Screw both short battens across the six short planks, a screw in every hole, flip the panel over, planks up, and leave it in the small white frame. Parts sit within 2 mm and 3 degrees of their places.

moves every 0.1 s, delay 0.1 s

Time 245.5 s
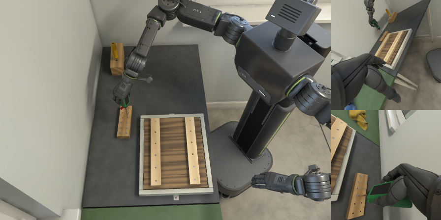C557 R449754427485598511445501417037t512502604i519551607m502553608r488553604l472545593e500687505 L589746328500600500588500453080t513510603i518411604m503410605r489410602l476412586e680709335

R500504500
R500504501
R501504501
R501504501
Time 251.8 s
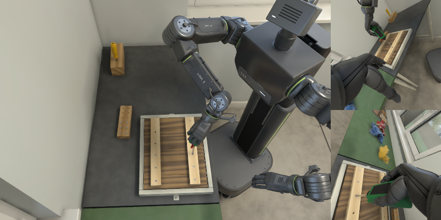C557 R528747374485598512444501417037t513502604i519551607m502553608r488553604l472545593e508672446 L589746327500600500588500453080t513510603i518411604m503410605r489410602l476412586e680709334

R501508502
R501507502
R501507502
R500507502
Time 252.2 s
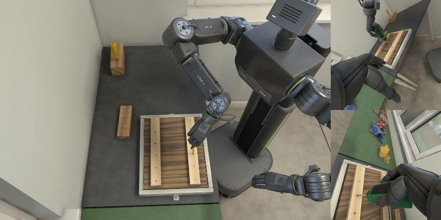C557 R529749374485598511444501417037t513502604i519551607m502553608r488553603l472545593e508674445 L590746328500600500588500453080t513510603i518411604m503410605r489410602l476412586e680709334

R500508502
R499508503
R499508503
R499508503
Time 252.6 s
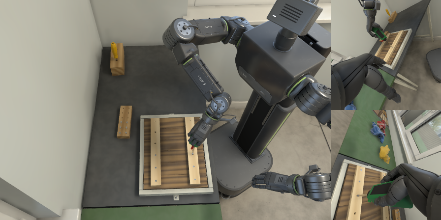C557 R529749374484598511445501417037t512502604i519551607m502553608r488553603l472545593e508674444 L590746328500600500588500453080t513510603i518411604m503410605r489410602l476412586e680709334

hold
hold
hold
hold
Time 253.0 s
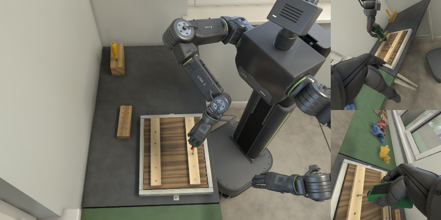C557 R529749374484598511445501417037t512502604i519551607m502553608r488553603l472545593e508674445 L590746328500600500588500453080t513510603i518411604m503410605r489410602l476412586e680709334

hold
hold
hold
hold
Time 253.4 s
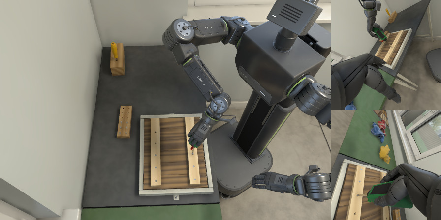C557 R529750374484598511445501417037t512502604i519551607m502553608r488553604l472545593e508674445 L590746328500600500588500453080t513510603i518411604m503410605r489410602l476412586e680709334

hold
hold
hold
hold
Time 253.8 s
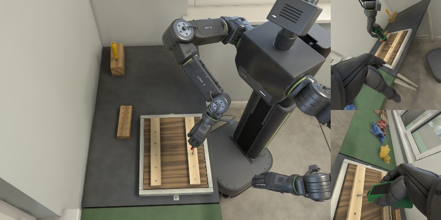C557 R529750374484598511445501417037t512502604i519551607m502553608r488553604l472545593e508674445 L590746328500600500588500453080t513510603i518411604m503410605r489410602l476412586e680709334

hold
hold
hold
hold
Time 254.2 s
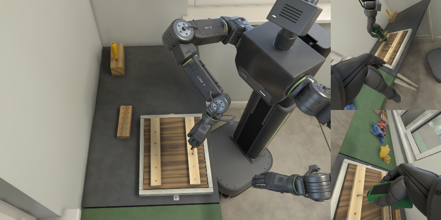C557 R529750374484598511445501417037t512502604i519551607m502553608r488553604l472545593e508674445 L590746328500600500588500453080t513510603i518411604m503410605r489410602l476412586e680709334

hold
hold
hold
hold
